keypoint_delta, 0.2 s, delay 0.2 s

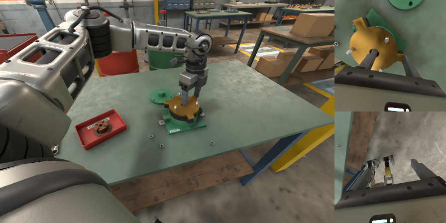R 347 205 46, 0 100 0, 83 0 -56, 110. L 95 332 435, 0 100 0, 70 1 71, 71. Base. Head 34 43. Camera 1272, 0 68 73, 100 0 0

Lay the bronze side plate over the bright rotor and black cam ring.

R500500500 L501499499507501511486500490 B500500500
